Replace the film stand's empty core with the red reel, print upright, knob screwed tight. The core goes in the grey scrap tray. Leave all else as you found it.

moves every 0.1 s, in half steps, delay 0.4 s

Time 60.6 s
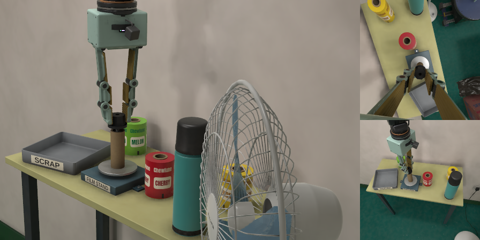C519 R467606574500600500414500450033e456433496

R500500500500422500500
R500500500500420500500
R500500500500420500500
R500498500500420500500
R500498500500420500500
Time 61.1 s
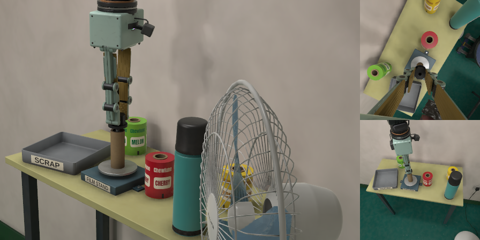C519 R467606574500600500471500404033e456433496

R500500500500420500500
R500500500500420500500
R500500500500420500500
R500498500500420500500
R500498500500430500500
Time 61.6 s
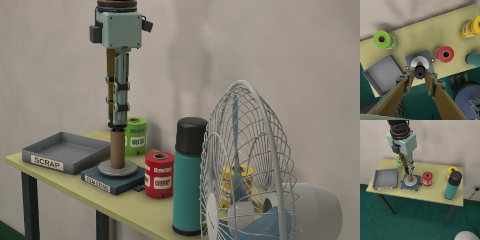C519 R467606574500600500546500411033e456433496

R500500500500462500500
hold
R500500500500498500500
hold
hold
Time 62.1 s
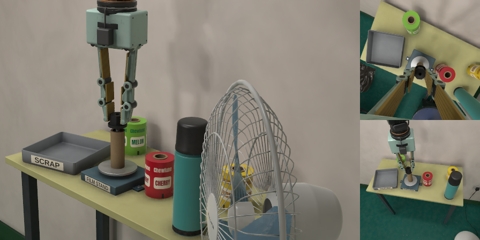C519 R467606574500600500592500461033e456433496

R500490500
R502480499
R502468493500502500500
R506464482
R512478461498502501500
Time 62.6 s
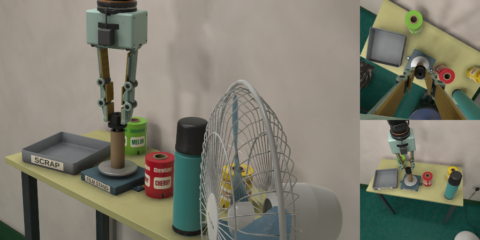C519 R467606574500600500593500463033e456433496

R521498444498502501500
R527524429498504501500
R530540419497504500500
R530556419497504500500
R528564423497504500500
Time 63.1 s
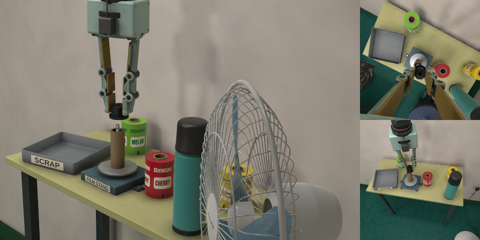C519 R469599568500600501592500461033e456426492

R524570434497504500500
R520576445
R511584466499504498500
R503586485
R500576497499502498500
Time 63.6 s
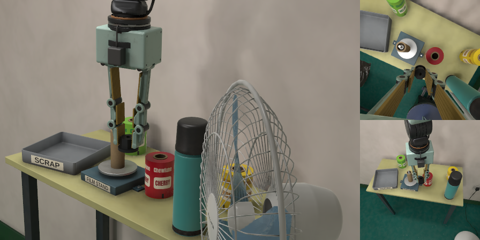C519 R476613547500600501591501458033e464424490

R500564500500502500500
R500546500
R500530500
R499520498
R500514500
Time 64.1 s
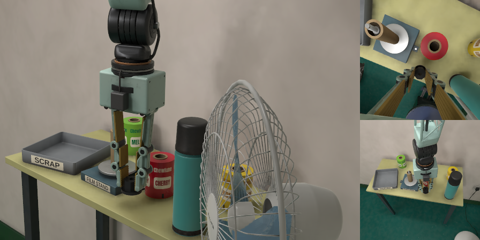C519 R478635541500600499590500456033e468440497

R500508500
hold
hold
R500500500
hold
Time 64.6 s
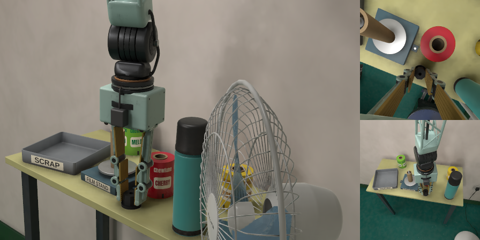C519 R478642541500600500589500455033e469447500

hold
hold
R500500500500500500525
hold
hold
hold
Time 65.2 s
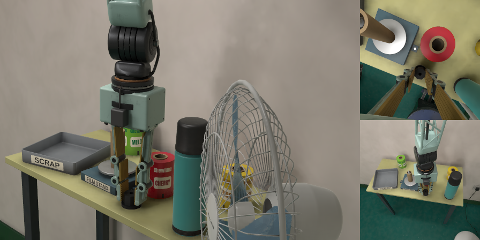C519 R478642541500600500589500455033e469447500

hold
hold
hold
hold
R500492500
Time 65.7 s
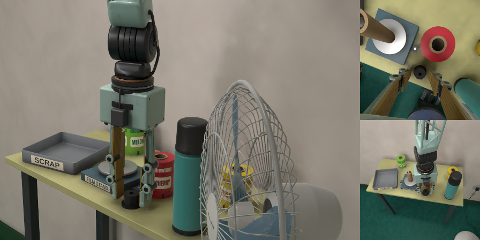C519 R478642541500600500589500455058e469447500

R500480500
R500458500
R500440500
R498420504
R494408512
R489404527
R484408544
R480420560
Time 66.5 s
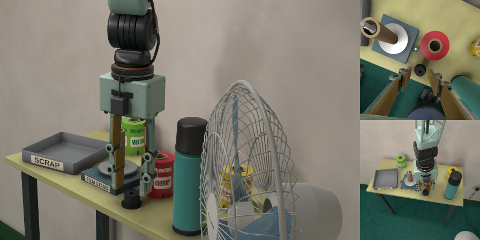C519 R478633541500600500589500455059e469440497

R475432574
R471452585
R468468591
R469496582
R475518567
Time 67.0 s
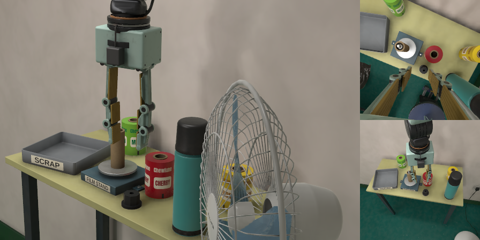C519 R475609550500600501589500455058e463423490

R484546541
R493560523
R498566510
R498560501
R500544500
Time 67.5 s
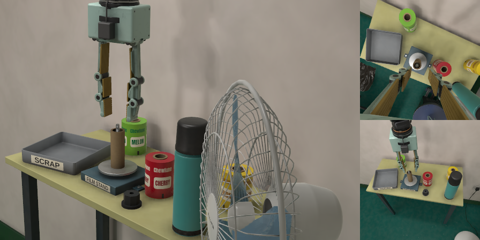C519 R468603571500600498589499455058e456430495

R502528499
R500512500
hold
hold
R502500499500500500473
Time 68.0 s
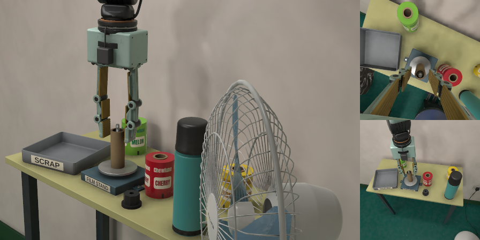C519 R467618574500600499589500455058e456442500

hold
hold
hold
hold
hold
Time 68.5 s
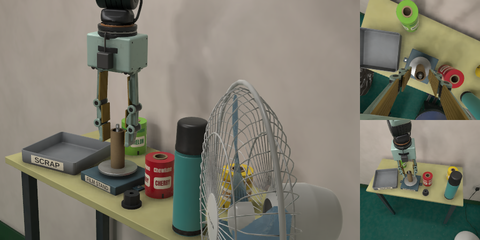C519 R467619574500600500589500455058e457443501

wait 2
R500490500
R500476500
R500454500
R500436500
R500420500
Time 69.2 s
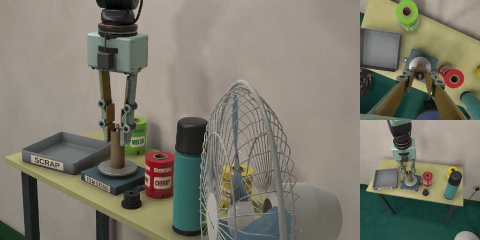C519 R467619574500600500589500455033e457442500

R500412503
R500410500
R498416501
R491430508
R480450516
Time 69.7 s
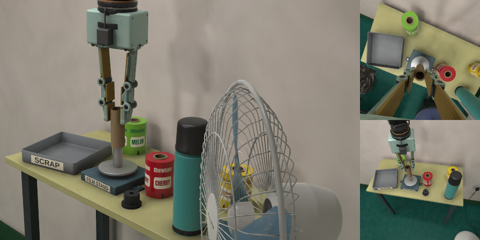C519 R467603574500600501589500455033e456433496

R462482533
R447510546499502498500
R435538556
R430554560
R431566558
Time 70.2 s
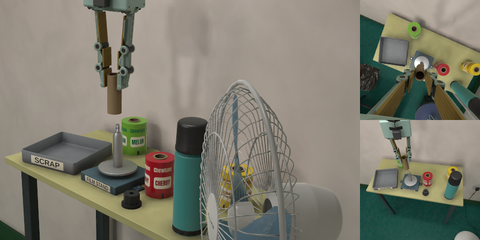C519 R464585576500600500589500455033e454420489

R433572557
R436576552
R439580552504500502500
R444584548504502502500
R450582543
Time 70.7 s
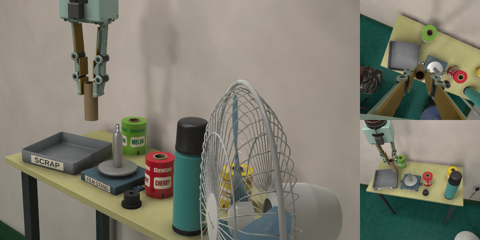C519 R447597591501600498589499454033e443436499

R461574532
R476562522
R489546512
R495534504
R498522501
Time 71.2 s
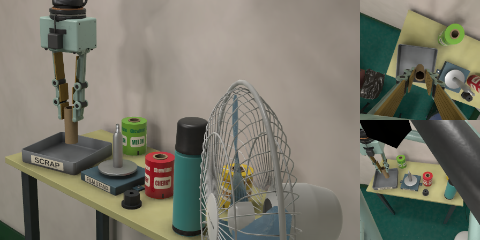C519 R431619604501600497588498453033e432467510

R500516500
R500512500
hold
hold
R500502500500500500523
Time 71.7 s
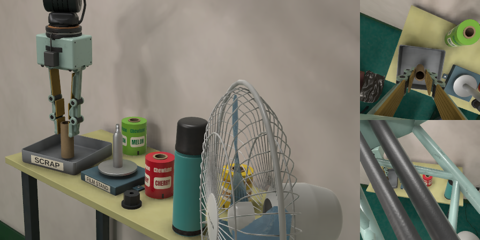C519 R430627606500600499588500453033e432473511

hold
hold
hold
hold
hold
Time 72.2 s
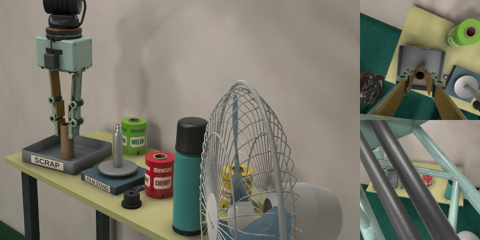C519 R430628606500600500588500453034e432473511

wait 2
R500490500
R500476500500500500503
R500452500
R502434499500500500509
R512422493
R525424483498502501507
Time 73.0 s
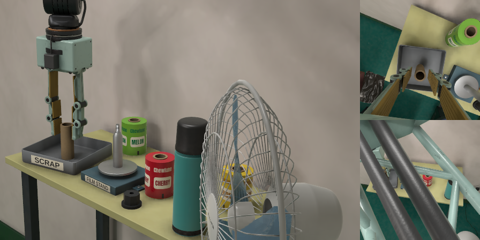C519 R430628606500600500588500453056e432473511

R549436465
R569448449497502500506
R583460440
R586470435497500500507
R589482432
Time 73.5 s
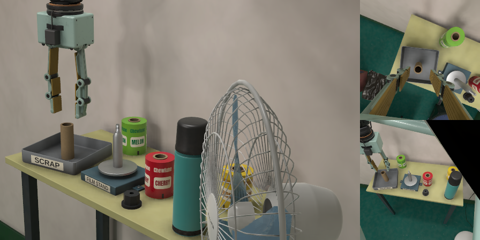C519 R432611604500600501588501453072e433457507

R591488434497502500506
R591496434
R591500434496502498506
R591508434
R589514432
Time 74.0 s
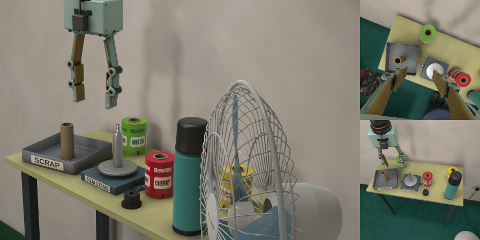C519 R456600586499600502588501452090e450434497

R589524435
R583532440497502500500
R566542451
R546548465
R523542481
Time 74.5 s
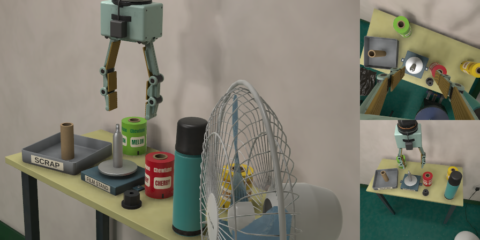C519 R477601570500600501587501451099e463428492

R511530491
R503514497
hold
hold
hold
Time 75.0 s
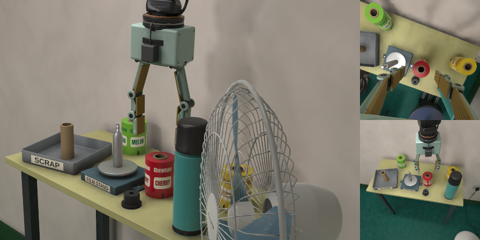C519 R493612558499600501587501451099e475432491

R500508500
R500520500
R500538500
R500552500
R500558500
